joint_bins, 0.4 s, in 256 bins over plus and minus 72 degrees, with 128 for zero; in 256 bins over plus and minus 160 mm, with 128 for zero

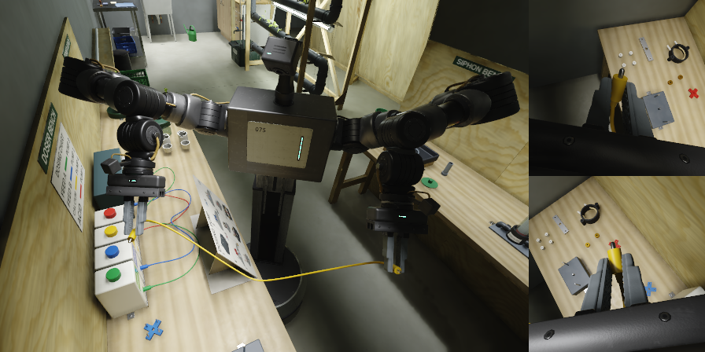R joints 135 47 -107 121 -71 -6 -23, 573 -281 563, 70 9 -71, 12 -99 0, 13. L joints 146 37 -124 123 -66 -6 -4, 567 286 560, 69 6 -72, 10 -100 1, 13. Torso joints 857. Base. Camera 916 24 1071, -75 -6 -66, -13 99 6

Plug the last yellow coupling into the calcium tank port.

135 123 118 129 129 126 139 1 128 135 129 127 131 127 116 1 128 128 128 128
